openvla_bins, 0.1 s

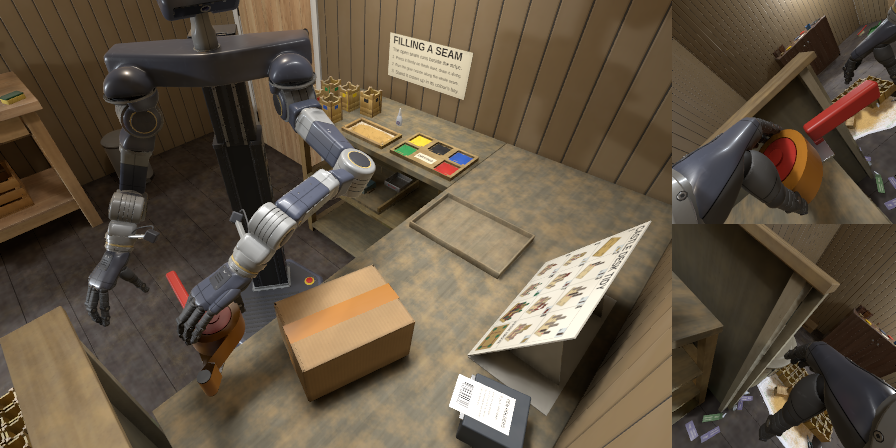R -517 197 924, 10 83 55, -46 53 -72, 96, tips 15 -12 123, 21 106 124, 4 106 125, -13 107 121, -27 101 104. L -244 190 755, -13 81 58, 81 -24 53, 96, tips 15 10 123, 22 -110 123, 4 -107 125, -13 -105 122, -28 -100 104. Base. Camera 862, -3 -74 -67

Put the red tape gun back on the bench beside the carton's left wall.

128 128 128 128 128 128 255 128 128 128 128 128 128 128 128 128 128 128 128 128 128 128 144 119 132 129 125 127 236 128 128 128 128 128 128 128 128 128 128 128 128 128 128 128 128 128 128
